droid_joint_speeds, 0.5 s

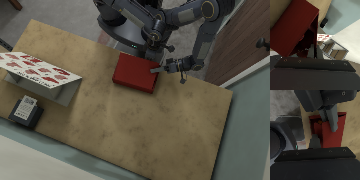R joints -50 50 27 90 -40 66 -5, 277 204 123, 18 2 -98, 97 14 18, 0. L joints 41 16 -15 131 61 77 -45, 329 244 125, 53 -81 -24, 50 6 87, 7. Torso joints 443. Base. Camera 689 309 1049, -23 -11 -97, -44 90 1

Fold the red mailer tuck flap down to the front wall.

[-0.10, 0.00, -0.08, 0.16, -0.15, -0.17, 0.19, 1.00, 0.18, 0.27, 0.02, 0.04, 0.09, 0.11, -0.69, 1.00, 0.000, 0.000, 0.000, 0.000]
